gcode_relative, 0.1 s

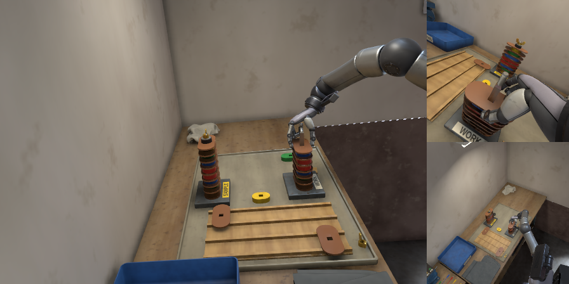R 409 -532 161, 12 43 -89, 97 -26 1, 32, tips 13 9 105, 13 70 106, 5 38 54, -8 36 48. Base. Camera 838 439 622, -15 -91 -38, -97 20 -11

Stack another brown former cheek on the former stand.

G91 G1 X-1.1 Y-0.9 Z2.2 A0.0 B0.0 C0.0 S34.8
M100 (thumb) 0.0 -1.2 0.0
M100 (index) -0.1 1.3 0.0
